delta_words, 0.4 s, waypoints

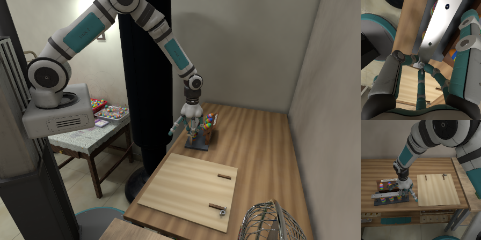R 57 511 865, 0 100 0, 66 0 -75, 23, tips 0 -21 145, 105 -34 136, 9 11 143, -12 19 146, -105 -34 136. Camera 612, 0 46 89, 100 -1 0

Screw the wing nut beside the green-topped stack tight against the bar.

R right 8 up 46 near 24 tipaway 0 close 23t500518490i490503507m492491493r511481489l510503506
